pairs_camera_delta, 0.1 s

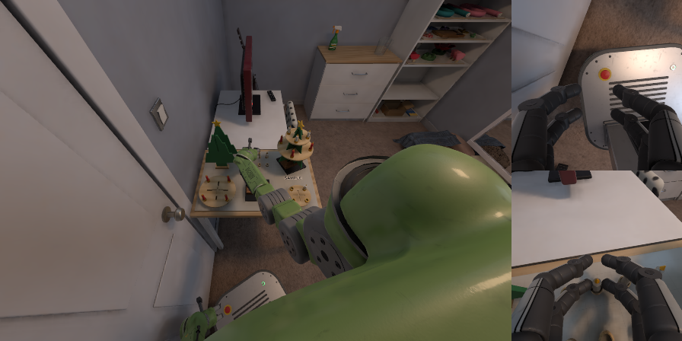R -22 -113 1033, 14 -26 96, 99 14 -10, 10, tips 18 -12 147, 18 14 147, -18 14 147, -18 -14 147. L -213 705 840, 5 53 85, 91 -38 19, 39, tips 18 28 147, 18 -28 147, -18 -28 147, -18 28 147. Base. Head -31 53. Camera 1575, 0 -60 -80

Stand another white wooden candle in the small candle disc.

R: position x=+0 y=+0 z=+0 grip=-10 thumb thumb_x=+0 thumb_y=+6 thumb_z=+0 index index_x=+0 index_y=-5 index_z=+0 middle middle_x=+0 middle_y=-5 middle_z=+0 ring ring_x=+0 ring_y=+5 ring_z=+0 | L: position x=+0 y=+0 z=+0 rotation rx=+0.0 ry=+0.0 rz=+0.0 grip=+1 index index_x=+0 index_y=+0 index_z=+0 middle middle_x=+0 middle_y=+0 middle_z=+0 ring ring_x=+0 ring_y=+0 ring_z=+0 | base forward=+0 left=+0 turn_left=+0.0 | head pan=+0.1 tilt=+0.0
